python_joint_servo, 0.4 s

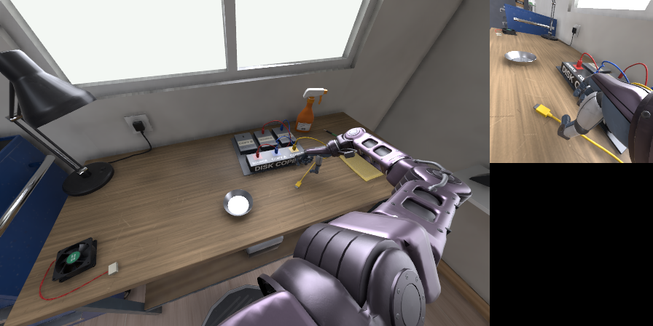R joints -47 72 39 68 136 -76 -60, 303 -498 45, -4 49 -87, 93 34 16, 26, tips 14 13 91, 13 66 91, 5 36 63, -9 34 55, -18 33 50. Torso joints 601. Base. Head -39 46. Camera 113 -54 523, 54 -43 -72, -62 -78 0
arm.servo_j([-0.816, 1.258, 0.686, 1.184, 2.378, -1.329, -1.046])
arm.gripper.move(0.026)
arm.move_thumb(0.014, 0.013, 0.091)
arm.move_index(0.013, 0.066, 0.091)
arm.move_middle(0.005, 0.036, 0.063)
arm.move_ring(-0.009, 0.034, 0.055)
arm.move_little(-0.018, 0.033, 0.050)
torso.move(0.601)
base.move(0.000, 0.000, 0.000)
head.move(-0.674, 0.801)

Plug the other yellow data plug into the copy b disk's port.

arm.servo_j([-0.829, 1.247, 0.687, 1.209, 2.361, -1.304, -1.023])
arm.gripper.move(0.021)
arm.move_thumb(0.014, 0.018, 0.091)
arm.move_index(0.014, 0.061, 0.091)
arm.move_middle(0.005, 0.037, 0.063)
arm.move_little(-0.017, 0.033, 0.049)
